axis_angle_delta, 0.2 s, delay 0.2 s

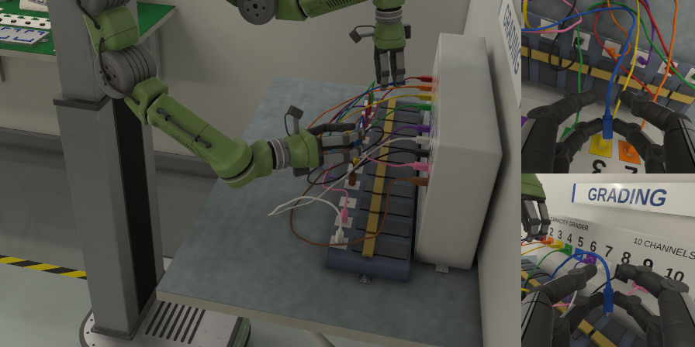R 508 -149 198, 83 56 4, 53 -81 24, 23, tips 19 -20 147, 18 20 147, -18 11 146, -18 -11 145. L 556 151 197, 14 0 -99, -26 96 -4, 23, tips 19 20 146, 18 -19 146, -18 -11 145, -18 11 145. Base. Camera 576 -1235 816, -19 81 -55, 97 25 2

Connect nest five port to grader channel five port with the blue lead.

right position: -1.0 0.2 -3.0; rotation: 0.58 0.06 -0.81 13.9; thumb: 0.0 0.0 0.0; index: 0.0 0.0 0.0; middle: 0.0 -5.1 -4.6; ring: 0.0 5.0 -4.5
left position: 1.1 -7.3 -1.0; rotation: 0.03 0.20 -0.98 13.9; thumb: 0.0 0.0 0.0; index: 0.0 0.0 0.0; middle: 0.0 5.0 -4.5; ring: 0.0 -5.0 -4.5
